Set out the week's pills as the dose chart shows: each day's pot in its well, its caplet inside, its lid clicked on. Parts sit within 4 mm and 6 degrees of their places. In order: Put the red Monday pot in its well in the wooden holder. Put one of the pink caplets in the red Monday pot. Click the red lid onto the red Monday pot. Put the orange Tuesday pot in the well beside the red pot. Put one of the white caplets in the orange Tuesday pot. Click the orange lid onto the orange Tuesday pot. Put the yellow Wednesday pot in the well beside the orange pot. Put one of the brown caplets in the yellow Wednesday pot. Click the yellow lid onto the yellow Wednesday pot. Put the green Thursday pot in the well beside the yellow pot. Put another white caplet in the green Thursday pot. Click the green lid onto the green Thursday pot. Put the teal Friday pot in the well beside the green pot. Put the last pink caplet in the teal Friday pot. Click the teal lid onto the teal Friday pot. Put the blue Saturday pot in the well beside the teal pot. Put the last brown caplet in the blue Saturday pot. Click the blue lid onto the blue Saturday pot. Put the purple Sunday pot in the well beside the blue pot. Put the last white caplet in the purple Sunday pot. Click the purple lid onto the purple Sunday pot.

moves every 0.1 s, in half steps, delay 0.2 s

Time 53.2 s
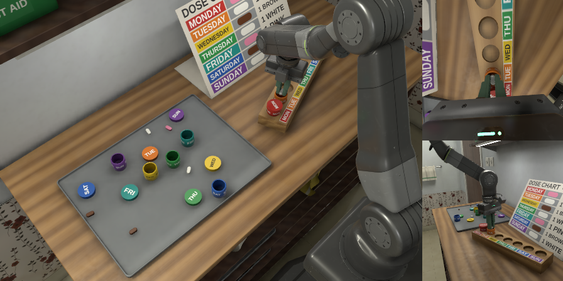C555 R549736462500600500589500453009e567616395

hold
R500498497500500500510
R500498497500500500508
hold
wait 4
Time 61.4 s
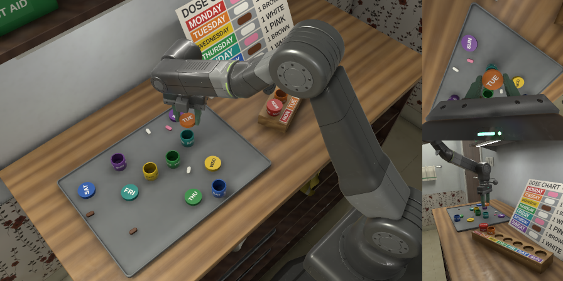C555 R485729432499600499597500476046e540620378

R599498544500512500500
R599498544500510500500
R599498544502510499500
R602500544502510499500
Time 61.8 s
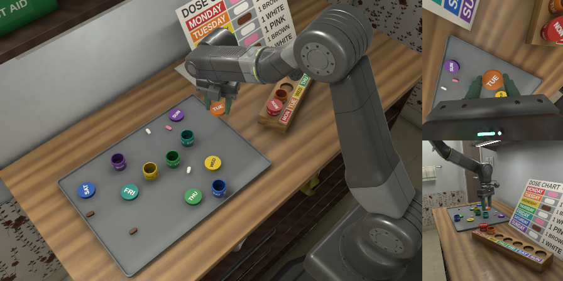C555 R506729442499600500595501468046e551616382

R602500544500510500500
R599498544500510500500
R598498543500510497500
R594500541500510497500
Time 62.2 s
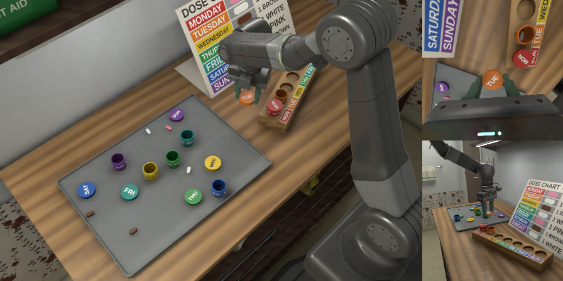C555 R527729452499600500592501461046e560614386

R583504537502510499500
R569508529500508500500
R552512520
R534516514502502499500
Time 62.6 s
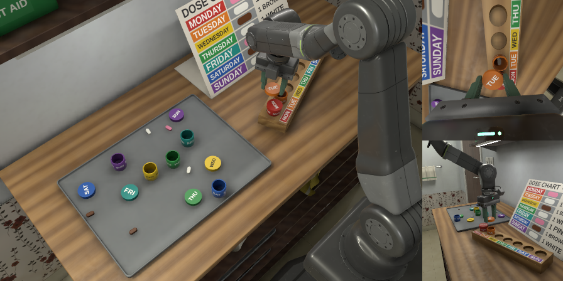C555 R547731461499600499589500454046e567614391

R517520505502502499500
R504520499
R500512497
hold
